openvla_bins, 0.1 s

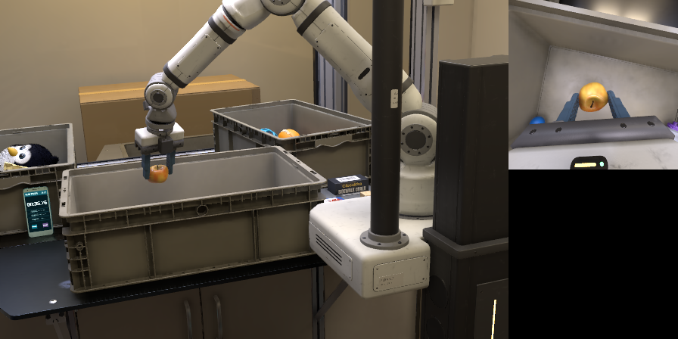R -243 4 1519, -12 84 53, 84 -20 51, 52. Base. Camera 626, -5 -96 -28

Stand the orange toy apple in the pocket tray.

144 118 129 126 127 126 98 128 128 128
